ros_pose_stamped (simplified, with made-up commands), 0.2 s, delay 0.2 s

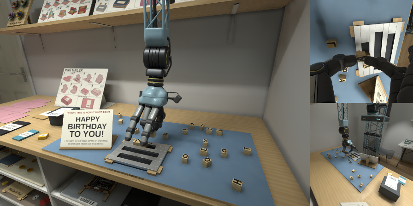R 546 -24 76, -17 6 -98, -95 27 18, 16, tips 0 -22 158, 30 113 166, 0 17 160, -30 113 166. Camera 16 -167 374, 92 23 -31, 23 -97 -3
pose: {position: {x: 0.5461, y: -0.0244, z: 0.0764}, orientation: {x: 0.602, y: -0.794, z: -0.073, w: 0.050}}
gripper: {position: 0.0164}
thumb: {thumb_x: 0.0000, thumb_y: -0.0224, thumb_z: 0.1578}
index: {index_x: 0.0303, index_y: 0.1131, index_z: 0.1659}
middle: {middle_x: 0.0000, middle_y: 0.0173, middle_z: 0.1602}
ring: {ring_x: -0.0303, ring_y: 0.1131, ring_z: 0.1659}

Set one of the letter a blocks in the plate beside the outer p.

pose: {position: {x: 0.5245, y: -0.0195, z: 0.0488}, orientation: {x: 0.648, y: -0.756, z: -0.071, w: 0.061}}
gripper: {position: 0.0015}
thumb: {thumb_x: 0.0000, thumb_y: -0.0209, thumb_z: 0.1577}
index: {index_x: 0.0303, index_y: 0.1128, index_z: 0.1661}
middle: {middle_x: 0.0000, middle_y: 0.0151, middle_z: 0.1591}
ring: {ring_x: -0.0303, ring_y: 0.1128, ring_z: 0.1661}
